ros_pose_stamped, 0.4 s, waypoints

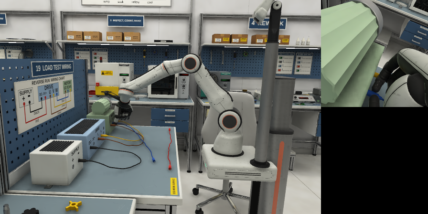R 738 -264 48, 29 0 -96, 4 -100 1, 0, tips 23 51 154, 26 80 157, 9 64 89, -14 61 79, -32 60 72. Base. Camera 356 1267 467, 6 -98 -19, -100 -6 2
pose: {position: {x: 0.7376, y: -0.2641, z: 0.0479}, orientation: {x: 0.989, y: 0.018, z: 0.149, w: 0.000}}
gripper: {position: 0.0000}
thumb: {thumb_x: 0.0232, thumb_y: 0.0510, thumb_z: 0.1543}
index: {index_x: 0.0261, index_y: 0.0796, index_z: 0.1570}
middle: {middle_x: 0.0095, middle_y: 0.0641, middle_z: 0.0890}
ring: {ring_x: -0.0140, ring_y: 0.0614, ring_z: 0.0789}
little: {little_x: -0.0316, little_y: 0.0596, little_z: 0.0716}
base: {forward: 0.0000, left: 0.0000, turn_left: 0.000}

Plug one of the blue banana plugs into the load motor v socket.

pose: {position: {x: 0.7380, y: -0.2639, z: 0.0464}, orientation: {x: 0.989, y: 0.018, z: 0.148, w: 0.001}}
gripper: {position: 0.0134}
thumb: {thumb_x: 0.0246, thumb_y: 0.0394, thumb_z: 0.1550}
index: {index_x: 0.0251, index_y: 0.0886, index_z: 0.1570}
middle: {middle_x: 0.0095, middle_y: 0.0605, middle_z: 0.1012}
ring: {ring_x: -0.0140, ring_y: 0.0578, ring_z: 0.0899}
little: {little_x: -0.0304, little_y: 0.0560, little_z: 0.0806}
